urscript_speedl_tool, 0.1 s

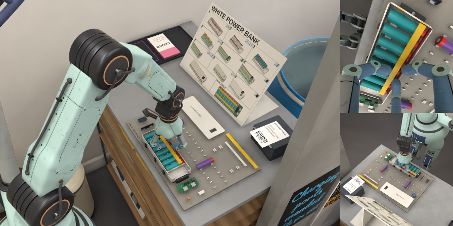R -5 1018 763, 0 100 0, 89 0 46, 23, tips 0 -19 133, 17 10 132, -17 10 132. Base. Camera 1062, 0 74 67, 100 0 0

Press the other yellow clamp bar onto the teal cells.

speedl(in_tool([-0.046, 0.223, -0.018, -0.02, 0.03, 0.90]), a=5)
rq_move(255)
set_thumb([0.000, 0.047, -0.042])
set_index([-0.066, -0.041, -0.052])
set_middle([0.066, -0.031, -0.052])
set_base([0.000, 0.000, 0.00])
